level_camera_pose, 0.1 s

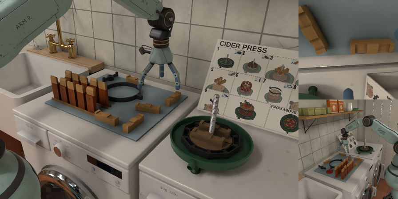R 53 409 933, 4 100 4, 90 -6 43, 142, tips 0 -92 140, 65 38 147, -64 37 147. Base. Camera 523, 1 46 89, 100 -1 0
R513602483504600504590494543142t500500500i500500500m500500500 B500500500

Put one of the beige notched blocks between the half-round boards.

R504602496506600507585491552142t500499500
